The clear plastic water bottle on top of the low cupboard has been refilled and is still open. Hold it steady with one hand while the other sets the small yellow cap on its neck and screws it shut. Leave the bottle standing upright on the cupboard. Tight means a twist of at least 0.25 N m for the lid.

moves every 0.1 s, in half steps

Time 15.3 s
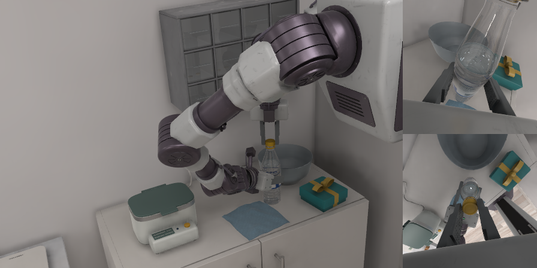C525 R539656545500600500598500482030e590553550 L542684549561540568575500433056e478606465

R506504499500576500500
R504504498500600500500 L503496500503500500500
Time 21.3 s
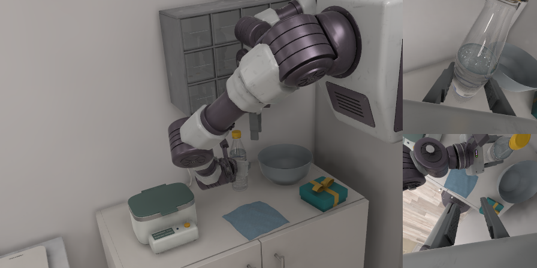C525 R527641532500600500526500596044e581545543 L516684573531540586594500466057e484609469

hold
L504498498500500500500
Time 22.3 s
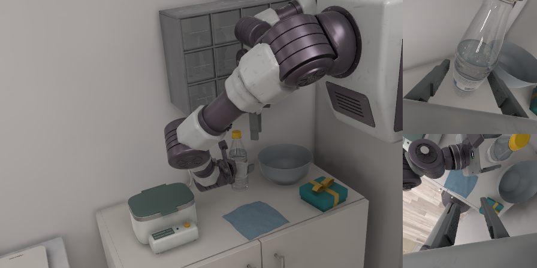C525 R527641532500600500526500596044e581545543 L514684570531540586594500467084e481609466

L486492447e470488470
L485494436e467486465
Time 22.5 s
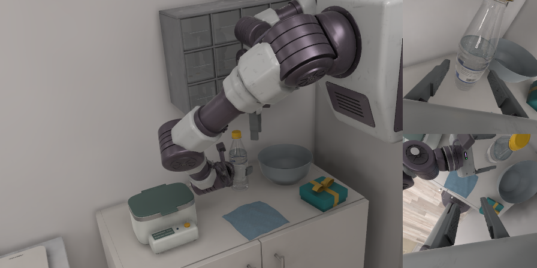C525 R527641532500600500526500596044e581545543 L513684564531540586594500467084e478607462

L485494433
L487496430
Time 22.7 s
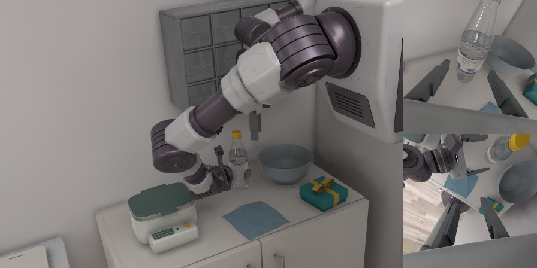C525 R527641532500600500526500596044e581545543 L511683558531540586594500467084e474606458

L490498430
L494498438
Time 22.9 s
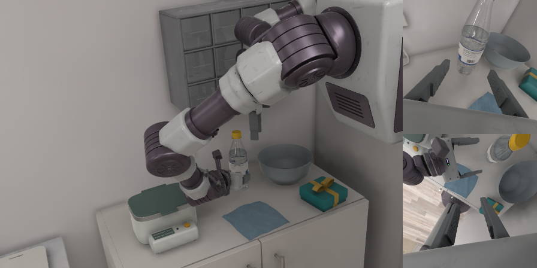C525 R527641532500600500526500596044e581545544 L509683551531540586594500467084e472605453

L498500449
L501500464
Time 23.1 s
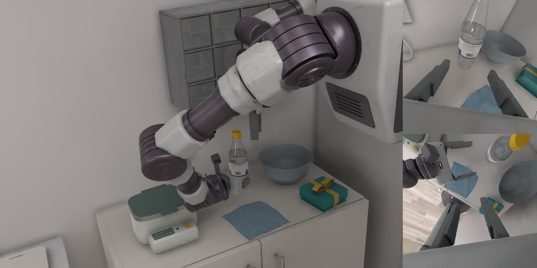C525 R527641532500600500526500596044e581545544 L509683547531540586594500467084e470605449

L503500477
L500498490
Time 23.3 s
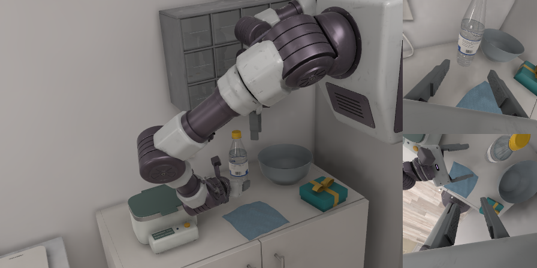C525 R527641532500600500526500596044e581545544 L509683543531540586594500467084e470605447

hold
hold
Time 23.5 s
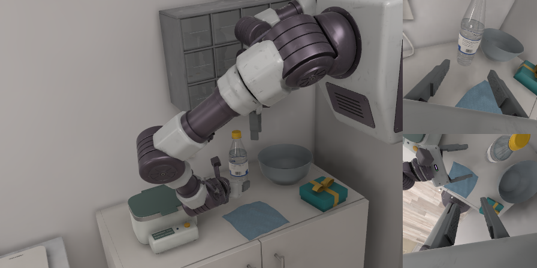C525 R527641532500600500526500596044e581546544 L508683543531540586594500466084e469604447

L504498498
hold
hold
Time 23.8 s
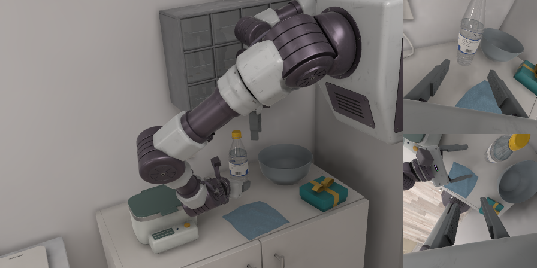C525 R527641532500600500526500596044e581546544 L509683543531540586594500466084e469605447

hold
hold
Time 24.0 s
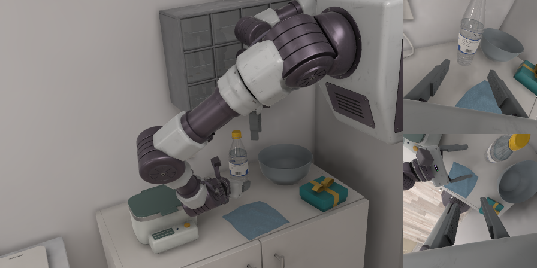C525 R527641532500600500526500596044e581546544 L509683543531540586594500466084e469605447

hold
hold
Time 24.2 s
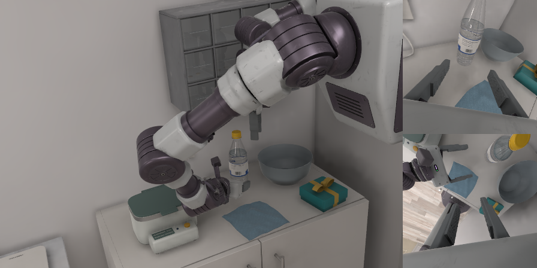C525 R527641532500600500526500596044e581545544 L509683543531540586594500466084e469605447

hold
hold
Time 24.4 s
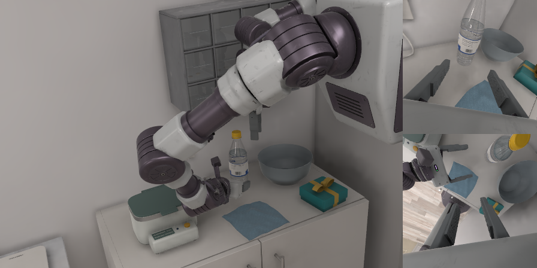C525 R527641532500600500526500596044e581545544 L509683543531540586594500466084e469605447

done
